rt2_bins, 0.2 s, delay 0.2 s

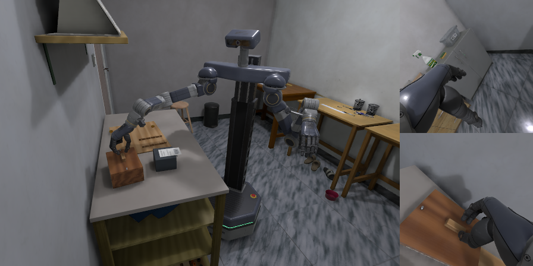R 708 -366 125, 2 -2 -100, 81 -58 3, 22, tips 15 28 124, 23 65 125, 6 65 125, -10 41 60, -22 39 56. L 341 420 172, 20 3 -98, -96 -17 -20, 96, tips 15 12 123, 21 -106 124, 4 -106 125, -13 -107 122, -28 -104 102. Base. Camera 1359 373 680, -81 -39 -44, -45 89 3

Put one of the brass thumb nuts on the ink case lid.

0 104 93 123 128 129 122 155 128 128 128 128 128 128 128 128 128 128 128 128 128 128 129 128 128 128 128 128 128 0 128 128 128 128 128 128 128 128 128 128 128 128 128 128 128 128 128 128
